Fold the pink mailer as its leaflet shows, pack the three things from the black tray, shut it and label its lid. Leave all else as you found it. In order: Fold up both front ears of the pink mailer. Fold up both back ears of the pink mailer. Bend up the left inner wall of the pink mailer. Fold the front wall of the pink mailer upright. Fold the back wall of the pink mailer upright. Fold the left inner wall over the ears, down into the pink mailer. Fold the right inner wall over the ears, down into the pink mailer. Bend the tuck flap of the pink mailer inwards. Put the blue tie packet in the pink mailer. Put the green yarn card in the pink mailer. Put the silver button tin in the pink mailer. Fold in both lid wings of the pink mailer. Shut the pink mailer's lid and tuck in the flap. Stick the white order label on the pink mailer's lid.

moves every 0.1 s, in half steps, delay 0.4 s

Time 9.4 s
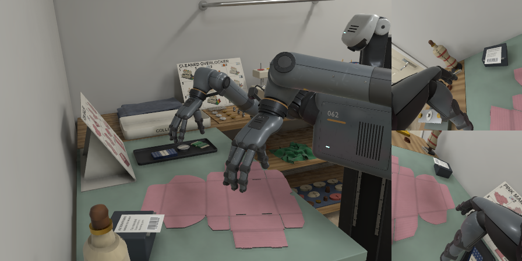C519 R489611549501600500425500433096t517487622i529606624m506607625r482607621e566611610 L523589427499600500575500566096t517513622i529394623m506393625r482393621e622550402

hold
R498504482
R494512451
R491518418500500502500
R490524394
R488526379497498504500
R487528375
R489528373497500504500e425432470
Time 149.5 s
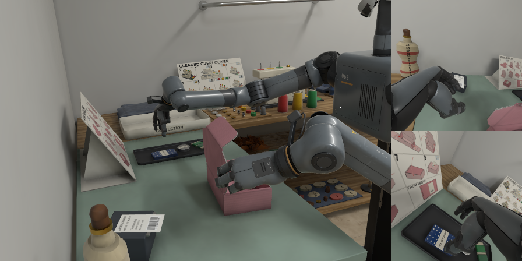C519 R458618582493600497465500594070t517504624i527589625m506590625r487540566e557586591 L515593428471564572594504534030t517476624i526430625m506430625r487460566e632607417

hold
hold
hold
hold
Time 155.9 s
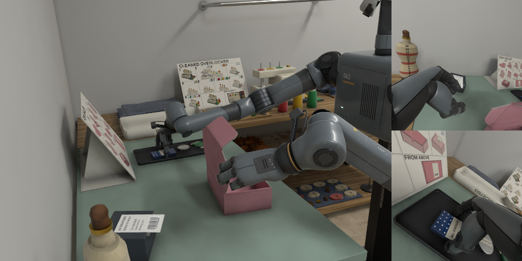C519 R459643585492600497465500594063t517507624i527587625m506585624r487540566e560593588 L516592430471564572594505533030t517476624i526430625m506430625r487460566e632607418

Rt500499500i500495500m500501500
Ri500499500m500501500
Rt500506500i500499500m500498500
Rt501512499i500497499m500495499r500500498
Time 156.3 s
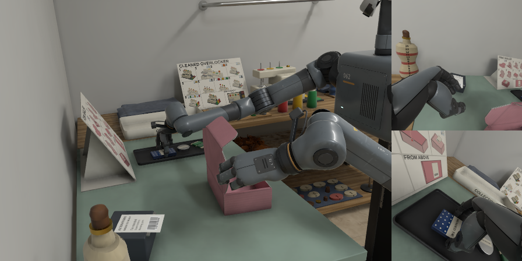C519 R459643586492600497465500594054t517511624i527581625m506580624r487540566e560593588 L516592430471564572594505533030t517476624i526430625m506430625r487460566e632607418

Rt501515499i500495499m500493499r500500497
Ri500494499
Rt501514499i499493500m500492499r500500497
R500496500r500500497
R500472500
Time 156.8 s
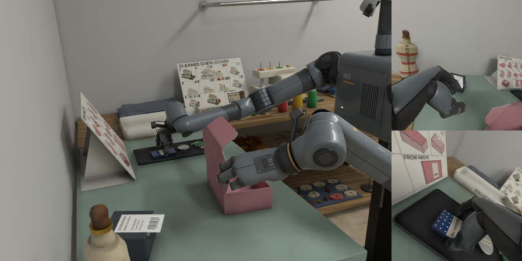C519 R459643586492600497465500594052t517512623i527581625m506580624r487540565e560593588 L516592430471564572594505533030t517476624i526430625m506430625r487460566e632607418

R504444501500498500500r500500497
R524420503500484498500
R548414506500466498500
R572428508500452500500r500501498
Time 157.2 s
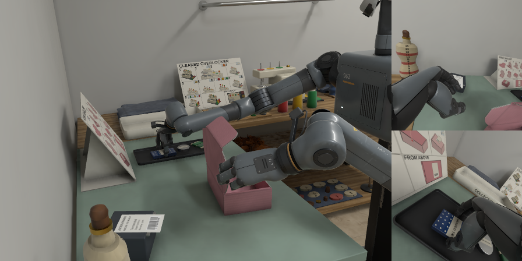C519 R459642586492600497465500594051t517512624i527580625m506579625r487540561e560593588 L516592430471564572594505533030t517476624i526430625m506430625r487460566e632607418

R591450502500442498500
R604472476500442498500e572526594
R613488442500448498500r500501499e567524572
R617498423500452498500
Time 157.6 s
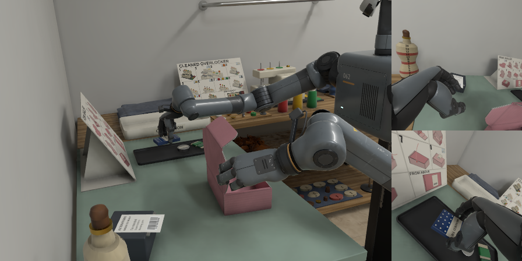C519 R465626586492600496449500586051t517512624i527580625m506579625r487540559e563594599 L516592430471564572594505533030t517476624i526430625m506430625r487460566e632607418

R616502419500456498500
R614502418501458496500
R612504416501458496500
R598504402498460498500e516514500
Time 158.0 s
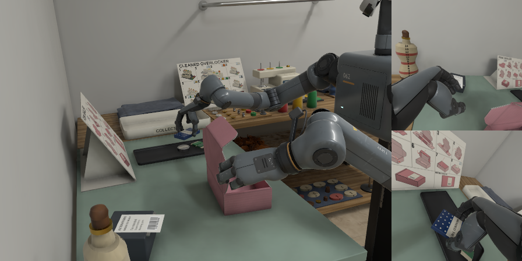C519 R488620579494600493419499559051t517512624i527580625m506579625r487541557e578601619 L516592430472564572594505533030t517476624i526430625m506430625r487460566e632607418

R576502387498464498500e489510478
R551502374500468498500e462512451
R532504365500472498500e447512428
R523504362498474498500e444508418
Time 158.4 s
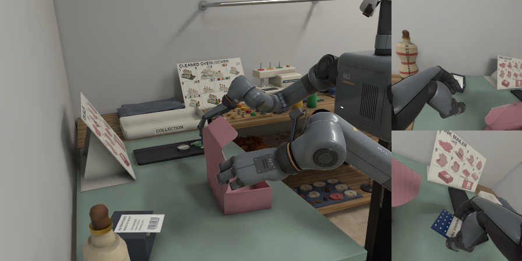C519 R512620561496600492405499531051t517512624i527580625m506579625r487542557e588606624 L516592430471564572594505533030t517476624i526430625m506430625r487460566e632607418

R520502363498476498500
R523500362498474500500
R523502362498474500500
R519520373500476500500
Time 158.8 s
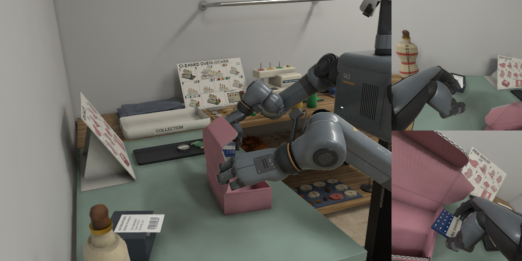C519 R522620534499600492400500509051t517512624i527580625m506579625r487542557e581608615 L516592430471564572594505533030t517476624i526430625m506430625r487460566e632607418

R517544389500480500500e485498433
R512568429498486500500
R504584472e525530493
R501580496
